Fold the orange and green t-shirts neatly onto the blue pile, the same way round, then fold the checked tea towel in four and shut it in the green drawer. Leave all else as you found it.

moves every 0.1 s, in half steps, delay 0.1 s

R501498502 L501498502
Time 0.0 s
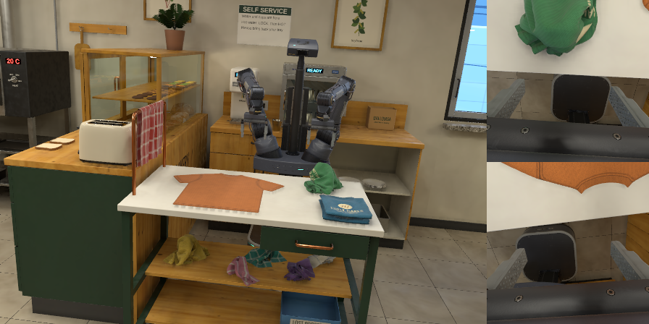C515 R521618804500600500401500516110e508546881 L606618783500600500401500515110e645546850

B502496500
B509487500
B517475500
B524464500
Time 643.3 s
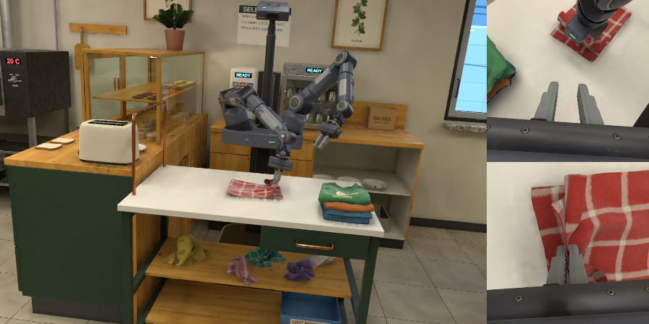C515 R546659729481596480402483508003e508563788 L595614750445577467448500586025e635514825

hold
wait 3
R499496502
hold
hold
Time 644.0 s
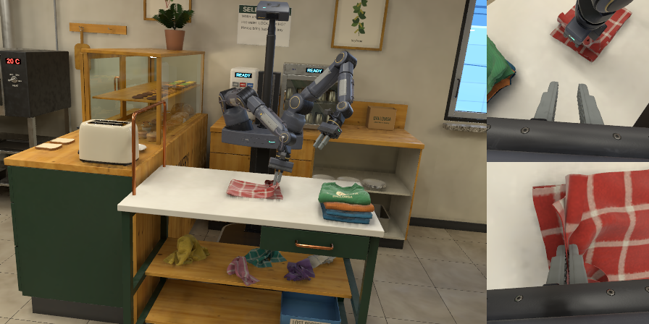C515 R547660729482596480402483508003e509563788 L595614750445577467448500586025e635514825

hold
R493508504499498496500
R489516503500498494510
R491512504500500494505
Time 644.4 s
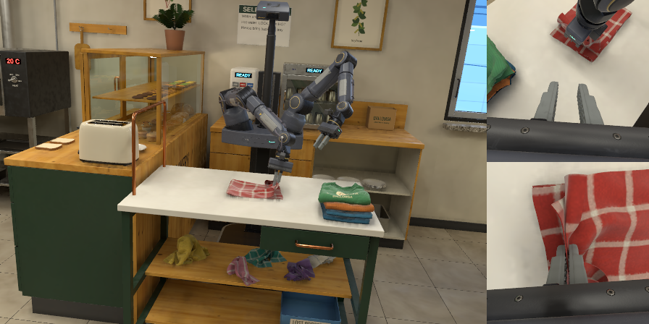C515 R546661729484597480401485507003e508563788 L595614750445577467448500586025e635514825

R497504503501500498510
hold
R499498502500500500507
hold
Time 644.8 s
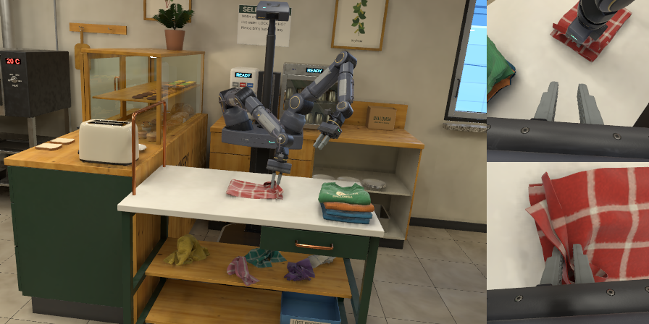C515 R545662729485597480401486507020e506564788 L595614750445577467448500586025e635514825

R498494501
R497472503499498498500
R497448503499498496500
R498438501500500494500
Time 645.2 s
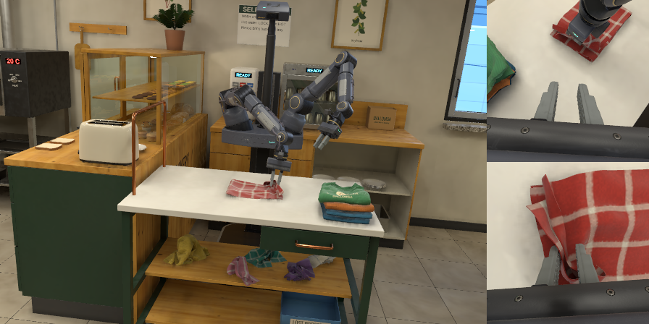C515 R545658729486597480401487506020e505561788 L595614750445577467448500586025e635514825

R498438501500500494500
R497436503500498494500e472464504
R491442504500498492496
R462470503503498488500
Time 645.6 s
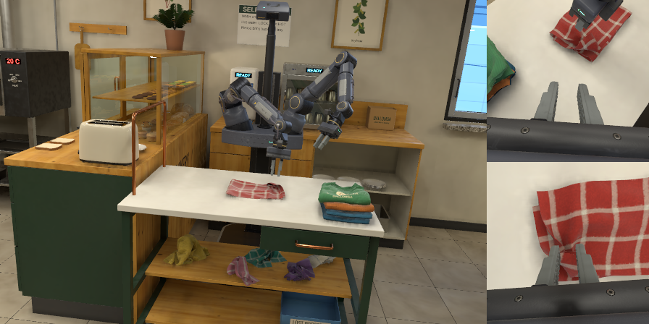C515 R545645729491597479400492505020e500552789 L595614750445577467448500586025e635514825

R434498504506498487492
R418512503506498485500
R420512504505498483494
R419512506505498483500
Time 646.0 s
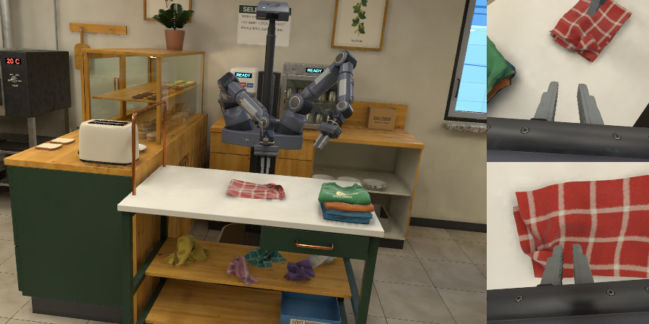C515 R529645730503599483400504504007e480547790 L595614750445577467448500586025e635514825

R419512506507498483500e406516508
R420512504507498483500
R415512505507496483493
R420512504505496483500
